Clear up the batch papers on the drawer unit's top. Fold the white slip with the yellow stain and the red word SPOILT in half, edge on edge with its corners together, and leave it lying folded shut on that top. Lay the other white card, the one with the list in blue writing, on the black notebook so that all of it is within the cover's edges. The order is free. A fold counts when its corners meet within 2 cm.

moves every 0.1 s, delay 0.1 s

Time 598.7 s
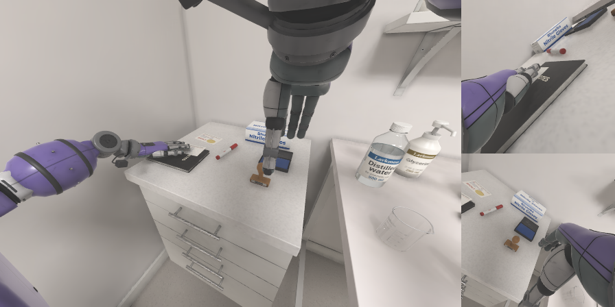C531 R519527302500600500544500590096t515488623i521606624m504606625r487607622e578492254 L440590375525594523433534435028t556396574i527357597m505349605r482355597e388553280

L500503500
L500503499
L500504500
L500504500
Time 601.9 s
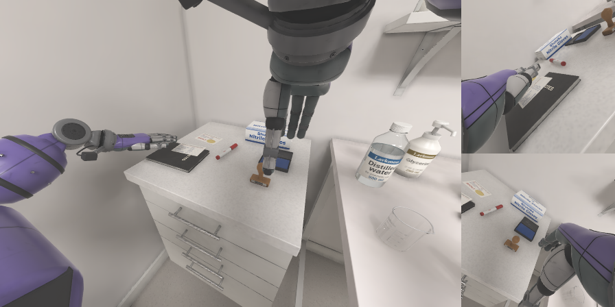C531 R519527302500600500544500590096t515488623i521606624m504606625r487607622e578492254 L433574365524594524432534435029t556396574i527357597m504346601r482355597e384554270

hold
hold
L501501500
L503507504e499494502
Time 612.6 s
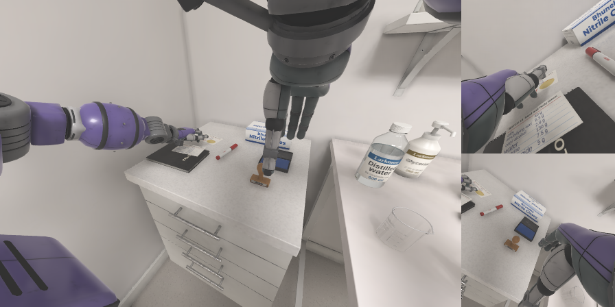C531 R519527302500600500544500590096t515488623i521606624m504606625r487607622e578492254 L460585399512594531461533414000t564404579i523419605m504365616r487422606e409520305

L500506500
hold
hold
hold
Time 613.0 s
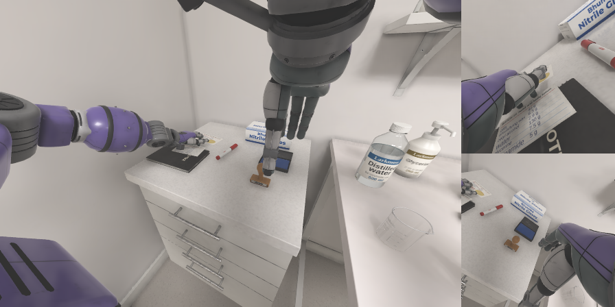C531 R519527302500600500544500590096t515488623i521606624m504606625r487607622e578492254 L460588399511595531461533414000t564404579i523419605m504361614r487422606e409521305

L500500500
L500501500
L500503500
L500503500
L500503500
L500503500
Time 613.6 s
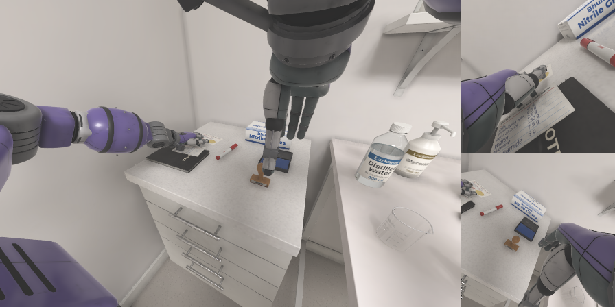C531 R519527302500600500544500590096t515488623i521606624m504606625r487607622e578492254 L460589399511594531461533414000t564404579i523419605m504361614r487422606e409521305

L500503500
L500502500
L500500500
hold
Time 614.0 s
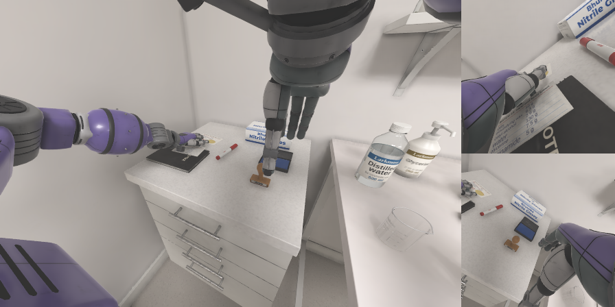C531 R519527302500600500544500590096t515488623i521606624m504606625r487607622e578492254 L460590399511594531461533414000t564404579i523419605m504361614r487422605e409522306

hold
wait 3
L500499499
L499499497
L498500495
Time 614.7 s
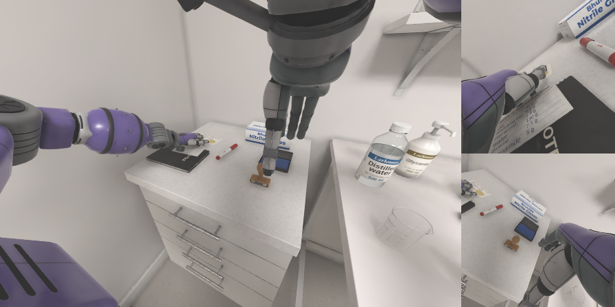C531 R519527302500600500544500590096t515488623i521606624m504606625r487607622e578492254 L460589398511595531460533414000t564404579i523420605m504361614r487422606e409522305

L498500495
L498500496
L499500496
L499499497
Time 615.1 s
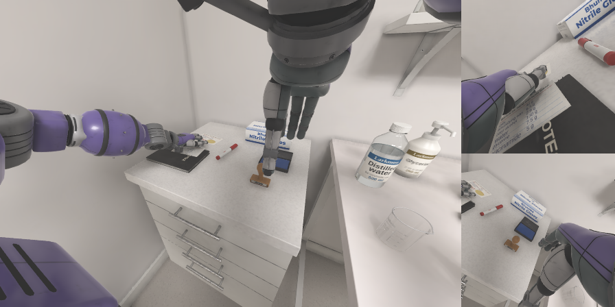C531 R519527302500600500544500590096t515488623i521606624m504606625r487607622e578492254 L459589396511594531461533414000t564404579i523420605m504361614r487422606e406523303

L499498499
L500496500
L500494500
L500493499
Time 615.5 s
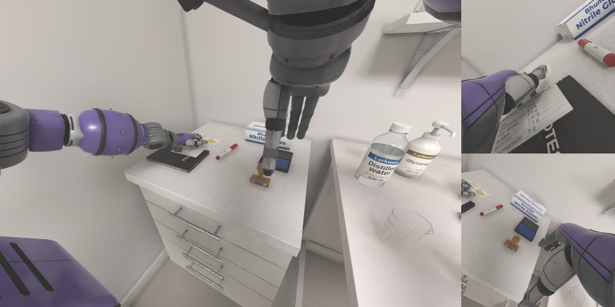C531 R519527302500600500544500590096t515488623i521606624m504606625r487607622e578492254 L459587396511594531461533414000t564404579i523420605m504361614r487422606e406521303

L499494498
L500495499
L500497499
L500498499
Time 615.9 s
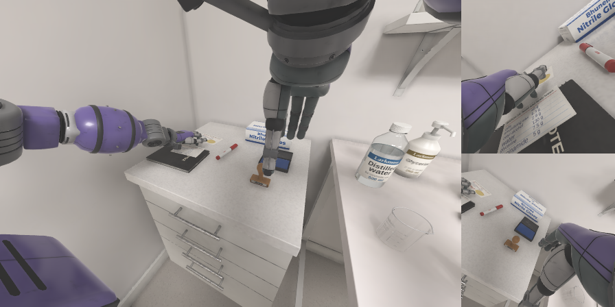C531 R519527302500600500544500590096t515488623i521606624m504606625r487607622e578492254 L459585396511594531461533414000t564404579i523420605m504361614r487422606e405520302

hold
hold
hold
Li499506504m500512507r501506504
Lm500514508r501503504
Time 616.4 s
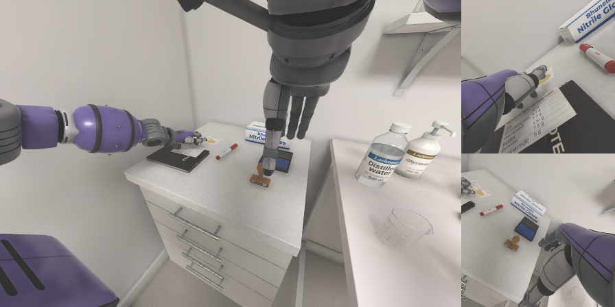C531 R519527302500600500544500590096t515488623i521606624m504606625r487607622e578492254 L458585396511595531461533414000t564404579i523421606m504363616r487423607e405520302

Li499506503m500513507r501500503
Li499506503m500509503r500495503
Li499506503m500507502r500493503
Li499507503m500506501r500495503
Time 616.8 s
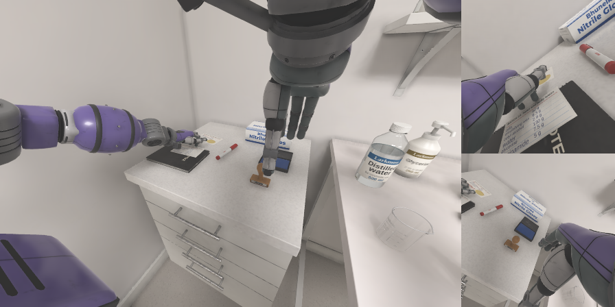C531 R519527302500600500544500590096t515488623i521606624m504606625r487607622e578492254 L459585396511594531461533414000t564404579i521427611m504379623r488421612e405520302

L499502500499500500500i499507502m500505501r500496503
Li499507502r500497503
Li499507502r500497503
Li500507502r500496502
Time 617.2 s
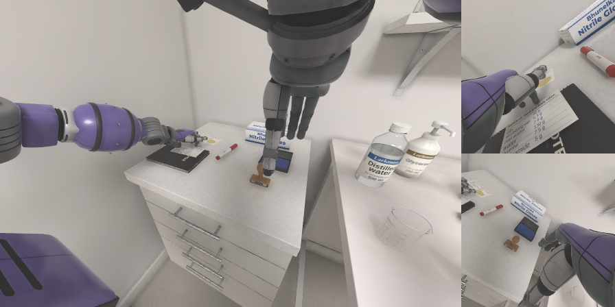C531 R519527302500600500544500590096t515488623i521606624m504606625r487607622e578492254 L459584396512594531461533414000t564404579i520430614m504383624r488416615e405520302

Li501507502r500496502
L497507499i502505502r500496502
L498507499i502502503r500496502
L498501500i501499503r500496502
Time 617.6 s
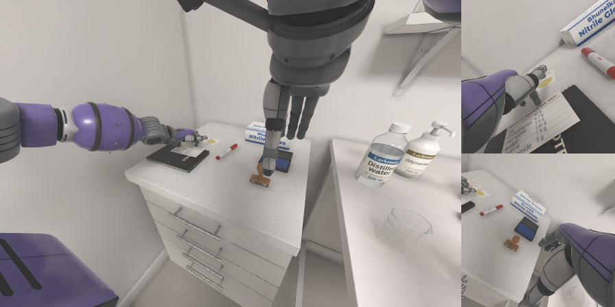C531 R519527302500600500544500590096t515488623i521606624m504606625r487607622e578492254 L459583396512594532461534414000t564404579i522431617m504383624r488410618e405520302

L499495501i500495503r500495502
L500495501i499489503r500495501
Li498487502r500495501
L500499500i499492502r500495501
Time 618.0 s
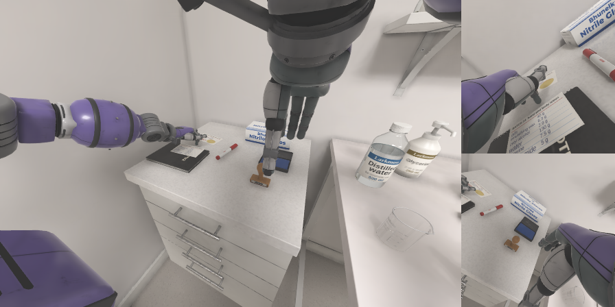C531 R519527302500600500544500590096t515488623i521606624m504606625r487607622e578492254 L459581396511595530461532414000t564404579i521421621m504383624r488404620e406518302

Li500496502r500495501
Li500497502r500495501
Li500500502
Li500504502r500495500
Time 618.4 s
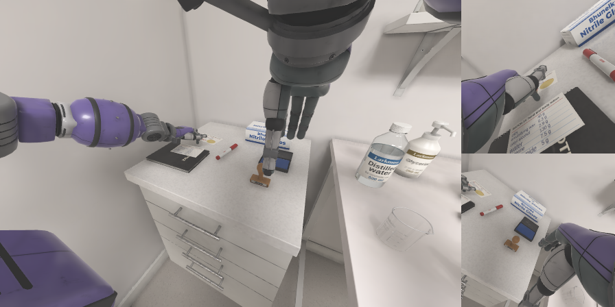C531 R519527302500600500544500590096t515488623i521606624m504606625r487607622e578492254 L459581396511595530461532414000t564404579i521416623m504383624r488397621e406517302

Li500495501r499494500
Li500492501r499494500
Li500490500
Li500493500
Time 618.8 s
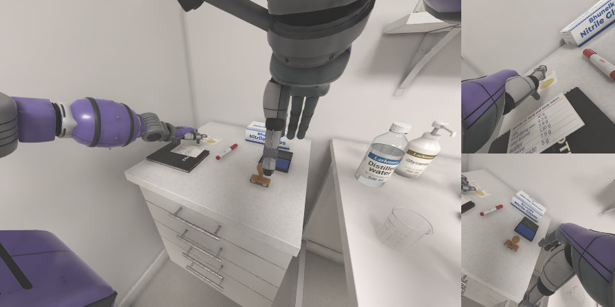C531 R519527302500600500544500590096t515488623i521606624m504606625r487607622e578492254 L459581396511595530461532414000t564404579i521410625m504383624r487391621e406517302

Li500494500
hold
Li500496500
Li500496500
Li500496500
Li500496500
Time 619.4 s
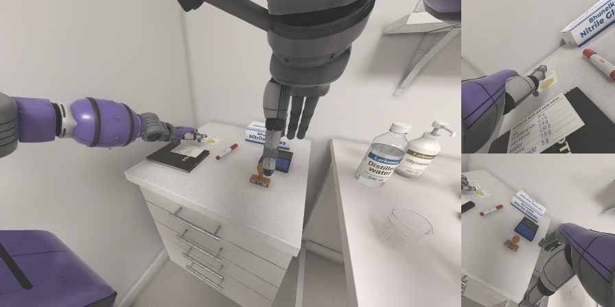C531 R519527302500600500544500590096t515488623i521606624m504606625r487607622e578492254 L459581396511595530461532414000t564404579i521399625m504383624r487390621e406517302

Li501495499
L500500499i501495499
L499502496i501494499
L497504493500500499500i500496499
L495506489500500498500i500495498
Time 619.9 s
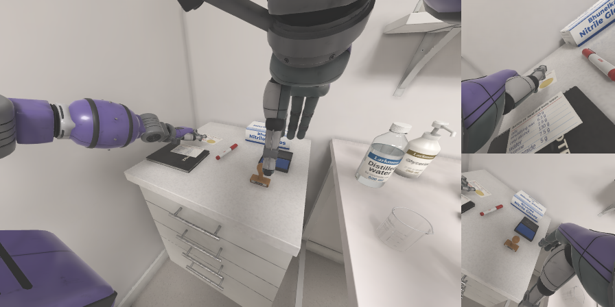C531 R519527302500600500544500590096t515488623i521606624m504606625r487607622e578492254 L458582394512595530461532414001t564404579i522392623m504383624r487390621e404519301

L495507488499500498500
L496506490
L497505492499500499500
hold
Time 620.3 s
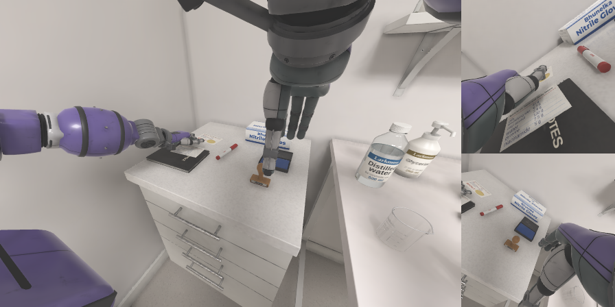C531 R519527302500600500544500590096t515488623i521606624m504606625r487607622e578492254 L456585390514595529462532414003t564404579i522389622m504383624r487390621e400522298

L499501499
hold
hold
L500505499506500500500
L499508498511500500500
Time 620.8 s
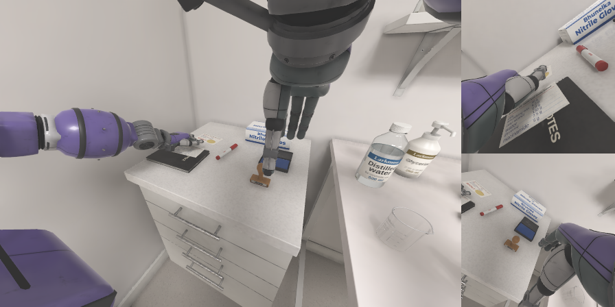C531 R519527302500600500544500590096t515488623i521606624m504606625r487607622e578492254 L456585390514594530462533414003t564404579i522389622m504383624r487390621e398524297

L498506497508500500500
L498502497
L498500496
L498500495
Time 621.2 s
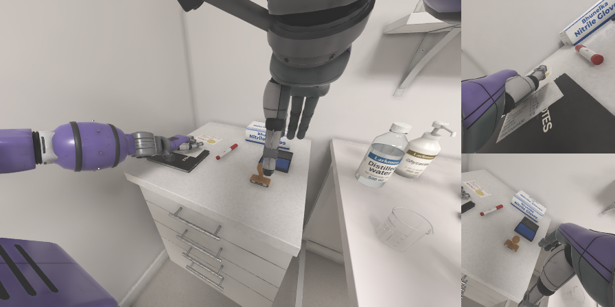C531 R519527302500600500544500590096t515488623i521606624m504606625r487607622e578492254 L455587389514591539462541417003t564404579i522389622m504384624r487390621e396529294

L498500495
L498500495
L498501495
L498501495i500503502
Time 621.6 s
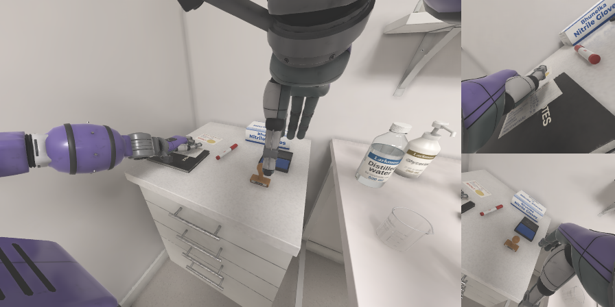C531 R519527302500600500544500590096t515488623i521606624m504606625r487607622e578492254 L455587387514591539462541417003t564404579i522388621m504384624r487390621e394529292

L498501495i499507503
L498501495
Lm499500500
L499502499i500502501
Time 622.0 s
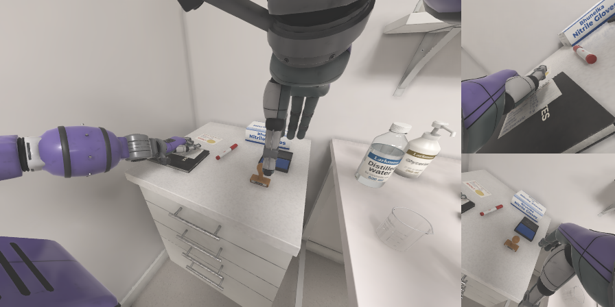C531 R519527302500600500544500590096t515488623i521606624m504606625r487607622e578492254 L454587385514591539462542418002t564404579i521391623m504383624r487390621e392530291

Li501499500
Li502497499
L500501499499500500500i502495498m501500500
L500500498498500497500i502493497
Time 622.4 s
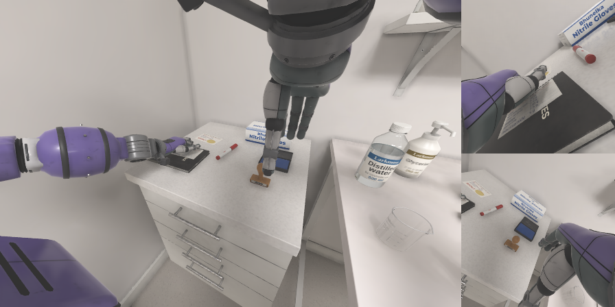C531 R519527302500600500544500590096t515488623i521606624m504606625r487607622e578492254 L454587384514591539462541417004t564404579i522388622m504383624r487390621e392530290

L500499497497499495500
L499499495i499500500r500500499
L498500493i499503501r501500499
L497500492500500499500i499504502
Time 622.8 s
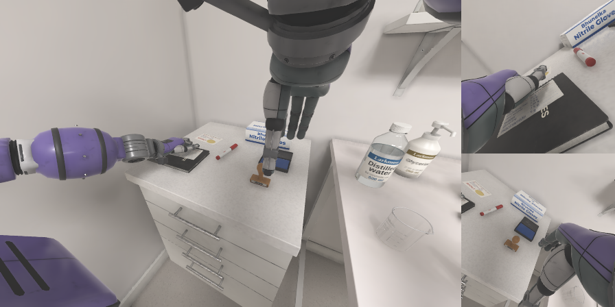C531 R519527302500600500544500590096t515488623i521606624m504606625r487607622e578492254 L453587382518591537464541416005t564404579i522386621m504383624r487390620e391531288

L497500492
L498501494
L498500495
L499499498r499500501
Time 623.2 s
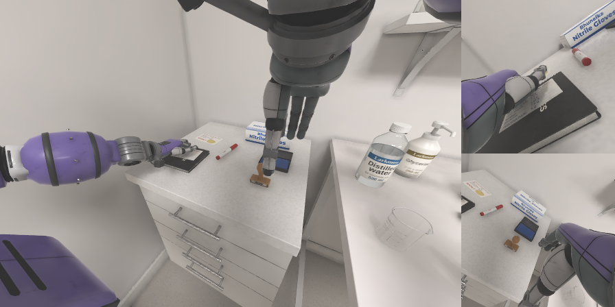C531 R519527302500600500544500590096t515488623i521606624m504606625r487607622e578492254 L452587379519591537465541416004t564404579i522388622m504383624r488390620e389533285

L500497501
L502491504
L503484505
L504475508
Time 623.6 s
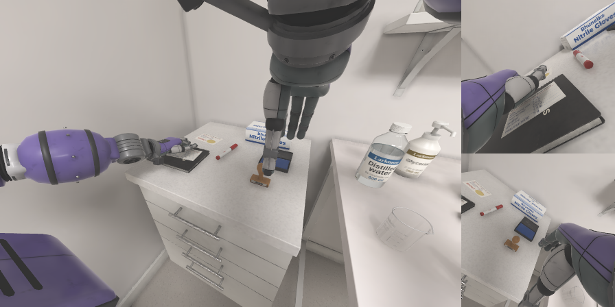C531 R519527302500600500544500590096t515488623i521606624m504606625r487607622e578492254 L453583380519591537465541416003t564404579i522388622m504383624r487390621e389532286

L504469512
L506470515
L506476515
L504486509
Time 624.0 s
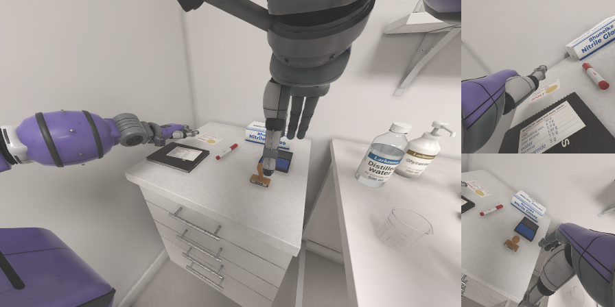C531 R519527302500600500544500590096t515488623i521606624m504606625r487607622e578492254 L455571386519591537465541416003t564404579i522388622m504383624r487390621e392527290

hold
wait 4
Li500498499
Lt498498500i501492496m500493498r500498499
Lt496496498i502481488m500484494r499489495
